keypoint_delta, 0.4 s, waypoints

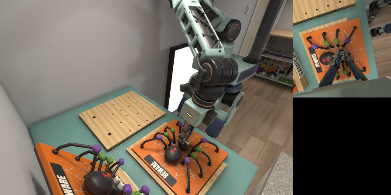R 143 437 386, -11 99 13, 75 0 67, 14. Camera 486, 1 57 82, 100 -2 0

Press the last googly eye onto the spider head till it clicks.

R499517500507500505498500496
